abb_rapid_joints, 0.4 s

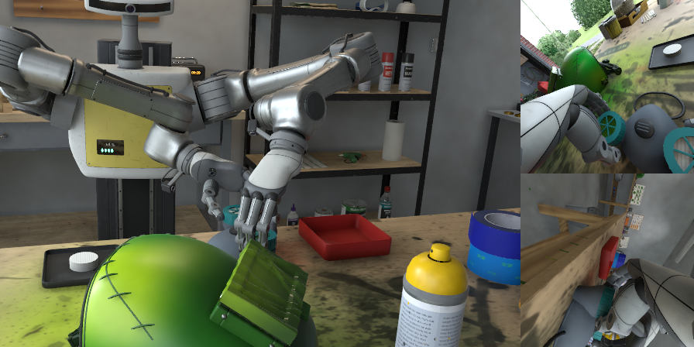R joints 109 20 -89 108 -157 51 -154, 553 245 64, 89 18 -42, -19 98 0, 54, tips 13 15 134, 25 85 135, 6 85 135, -11 79 131. L joints 102 77 -101 111 91 -40 25, 677 271 72, -1 1 -100, -84 54 1, 70, tips 12 -8 134, 25 -94 135, 7 -94 135, -11 -94 131. Torso joints 603. Camera 1531 144 433, -95 14 -28, 13 99 5
T_ROB_R: MoveAbsJ [108.6,20.2,-88.5,108.0,-156.8,51.2,-153.7], vmax, fine, tool0;
T_ROB_R: g_MoveTo 53.5;
T_ROB_R: Set_thumb [12.8,15.5,133.8];
T_ROB_R: Set_index [25.2,85.2,135.4];
T_ROB_R: Set_middle [6.3,85.2,135.2];
T_ROB_R: Set_ring [-11.1,78.8,131.4];
T_ROB_L: MoveAbsJ [101.9,76.9,-101.3,111.1,90.8,-39.6,24.9], vmax, fine, tool0;
T_ROB_L: g_MoveTo 69.5;
T_ROB_L: Set_thumb [11.6,-8.1,133.9];
T_ROB_L: Set_index [25.2,-93.9,135.4];
T_ROB_L: Set_middle [6.6,-93.8,135.5];
T_ROB_L: Set_ring [-11.2,-94.0,131.3];
Set_torso [603.0];

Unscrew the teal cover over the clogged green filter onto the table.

T_ROB_R: MoveAbsJ [108.7,20.3,-88.6,108.0,-156.7,51.1,-153.8], vmax, fine, tool0;
T_ROB_R: g_MoveTo 38.7;
T_ROB_R: Set_thumb [13.8,38.5,129.8];
T_ROB_R: Set_index [24.1,71.3,133.4];
T_ROB_R: Set_middle [5.8,77.6,133.6];
T_ROB_R: Set_ring [-11.2,79.3,131.4];
T_ROB_L: MoveAbsJ [87.8,70.2,-76.5,89.5,126.6,-62.8,-43.4], vmax, fine, tool0;
T_ROB_L: Set_thumb [11.5,-8.3,133.9];
T_ROB_L: Set_index [25.7,-93.3,135.4];
T_ROB_L: Set_ring [-11.2,-94.2,131.3];
